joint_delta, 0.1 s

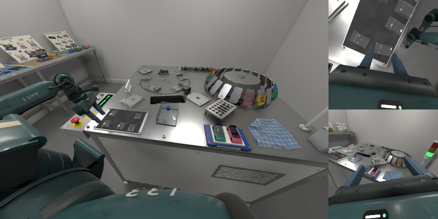R joints 10 38 57 133 -75 86 -35, 339 -335 325, 76 65 -7, 62 -68 39, 110. L joints 110 111 -109 101 -77 82 -66, 301 524 54, 20 -31 -93, -83 -55 1, 50. Torso joints 377. Base. Head 29 40. Camera 104 41 444, 67 37 -64, 48 -88 0

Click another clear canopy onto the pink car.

R500500500500500500500500 L501496522501506523500500 B500500500
